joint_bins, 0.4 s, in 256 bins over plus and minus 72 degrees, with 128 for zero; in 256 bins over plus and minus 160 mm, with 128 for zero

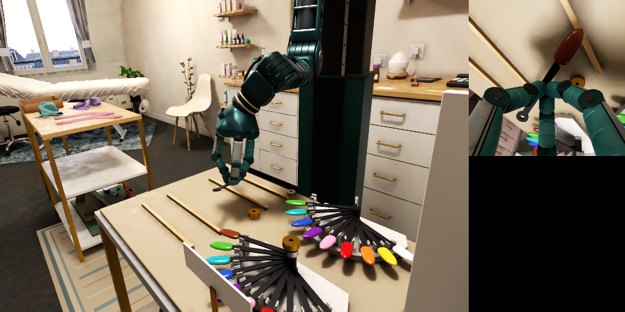R joints -15 7 89 -44 -84 -85, 488 21 95, 26 1 -97, -25 97 -6, 0, tips 0 -9 152, 6 3 153, -7 4 152. Torso joints 818. Base. Camera 942 423 377, -71 -61 -35, -63 77 -6

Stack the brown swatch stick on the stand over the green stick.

107 115 148 132 154 89 0 128 128 128 128 128 128 128 128 128 128 128 128 128
